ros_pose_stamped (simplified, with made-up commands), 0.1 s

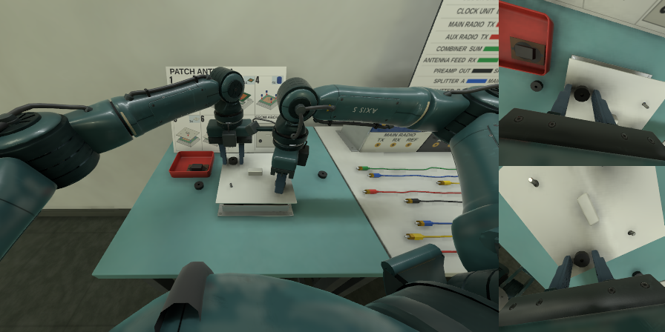R 365 -181 879, 0 0 -100, 85 -53 0, 38. L 489 -83 877, 0 0 -100, -26 -96 0, 38. Base. Head -16 42. Camera 110 -23 1195, 71 -21 -67, -28 -96 0
right_pose: {position: {x: 0.3649, y: -0.1809, z: 0.8786}, orientation: {x: -0.875, y: -0.485, z: 0.000, w: 0.001}}
right_gripper: {position: 0.0376}
left_pose: {position: {x: 0.4888, y: -0.0828, z: 0.8773}, orientation: {x: 0.991, y: -0.133, z: 0.001, w: 0.002}}
left_gripper: {position: 0.0382}
base: {forward: 0.0000, left: 0.0000, turn_left: 0.000}
head: {pan: -0.283, tilt: 0.733}

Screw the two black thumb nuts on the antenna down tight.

right_pose: {position: {x: 0.3648, y: -0.1810, z: 0.8786}, orientation: {x: -0.877, y: -0.481, z: 0.000, w: 0.001}}
right_gripper: {position: 0.0206}
left_pose: {position: {x: 0.4889, y: -0.0829, z: 0.8775}, orientation: {x: 0.990, y: -0.138, z: 0.001, w: 0.002}}
left_gripper: {position: 0.0202}
base: {forward: -0.0001, left: 0.0000, turn_left: 0.000}
head: {pan: -0.280, tilt: 0.733}
